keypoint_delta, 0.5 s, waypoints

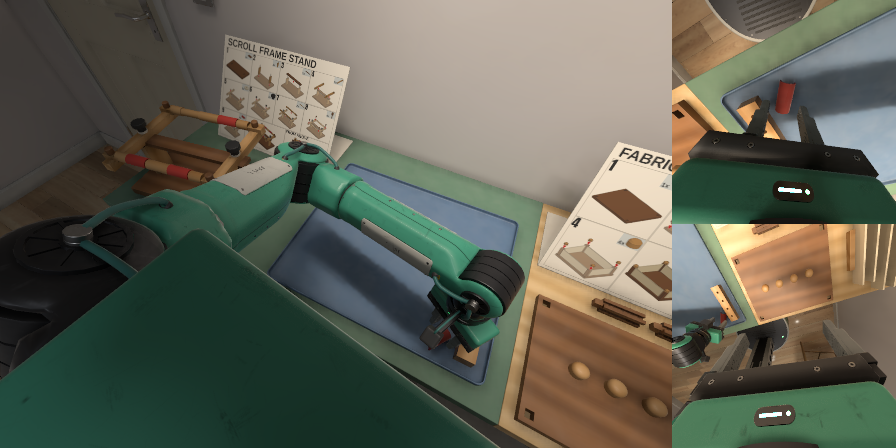R 499 262 62, 0 100 0, 80 0 -60, 110. L 207 593 190, -1 100 1, -45 -1 89, 41. Base. Head 37 53. Camera 649, 0 80 60, 100 0 0

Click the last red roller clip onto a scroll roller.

R500500500500500500500500500 L497539500498500499498500499 B500500500 E499500
